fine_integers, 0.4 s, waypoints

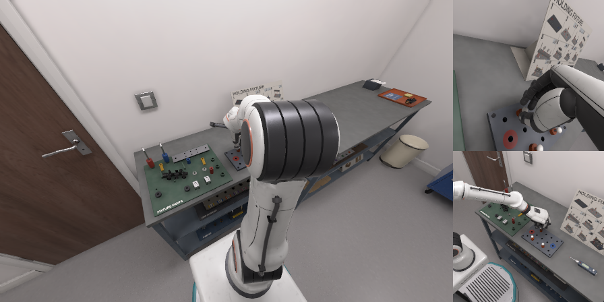R 551 -248 69, 0 -2 -100, 68 -73 1, 13, tips 21 49 177, 34 84 179, 8 84 178, -15 61 79, -31 60 72. Base. Head -28 45. Camera 13 117 658, 63 -34 -70, -47 -88 0
55117,-24843,6904,29076,11408,-152,1343,2136,4905,17686,3383,8354,17858,831,8402,17810,-1469,6083,7940,-3135,5958,7227,0,0,0,-4934,7782

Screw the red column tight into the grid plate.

58326,-19052,11906,28176,13610,-251,4011,2134,3567,17687,3381,9693,17854,831,9732,17806,-1452,5751,9074,-3049,5686,7985,41,-20,10,-4918,7779
